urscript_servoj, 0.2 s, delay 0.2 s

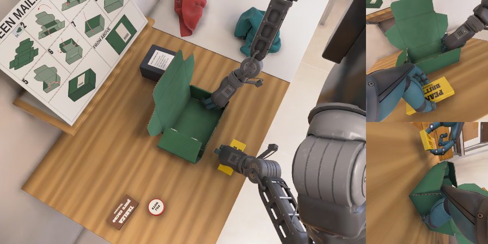R joints 55 35 -125 92 -49 -26 65, 398 -80 20, 61 2 -79, -2 100 1, 4, tips 16 38 123, 19 56 124, 5 57 123, -12 57 121. L joints -35 30 -37 115 -32 -38 72, 225 94 47, 3 -26 -96, -100 -1 -3, 46, tips 15 -16 125, 23 -77 125, 6 -77 126, -10 -43 55. Torso joints 552. Base. Camera 161 483 1138, 23 -36 -91, -88 -47 -4
servoj([0.9660, 0.6132, -2.1805, 1.6106, -0.8467, -0.4564, 1.1404]) # right
rq_move(245) # right
set_thumb([0.016, 0.038, 0.123]) # right
set_index([0.019, 0.056, 0.124]) # right
set_middle([0.005, 0.057, 0.123]) # right
set_ring([-0.012, 0.057, 0.121]) # right
servoj([-0.6054, 0.5224, -0.6520, 2.0154, -0.5621, -0.6592, 1.2483]) # left
rq_move(134) # left
set_thumb([0.015, -0.016, 0.125]) # left
set_index([0.023, -0.077, 0.125]) # left
set_middle([0.006, -0.077, 0.126]) # left
set_ring([-0.010, -0.043, 0.055]) # left
set_torso([0.552])
set_base([0.000, 0.000, 0.0000])

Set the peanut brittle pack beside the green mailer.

servoj([0.9366, 0.6124, -2.1677, 1.5904, -0.8988, -0.4708, 1.1569]) # right
rq_move(255) # right
set_thumb([0.019, 0.065, 0.110]) # right
set_index([0.020, 0.042, 0.118]) # right
set_middle([0.005, 0.052, 0.120]) # right
set_ring([-0.011, 0.053, 0.120]) # right
servoj([-0.5843, 0.4773, -0.6466, 1.9020, -0.6054, -0.5871, 1.2816]) # left
rq_move(173) # left
set_thumb([0.016, -0.027, 0.123]) # left
set_index([0.023, -0.070, 0.125]) # left
set_middle([0.006, -0.073, 0.125]) # left
set_ring([-0.010, -0.043, 0.056]) # left
